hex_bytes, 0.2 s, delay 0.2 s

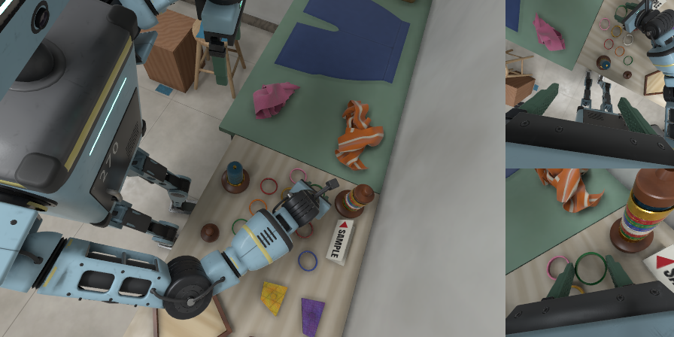R 230 783 251, 44 77 46, 72 0 -69, 58. L -33 383 398, 0 100 0, -18 0 -98, 110. Base. Camera 1641, 3 92 39, 100 -4 0

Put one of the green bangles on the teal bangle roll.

80677578986C7F07A0911800800800800800800000800800800
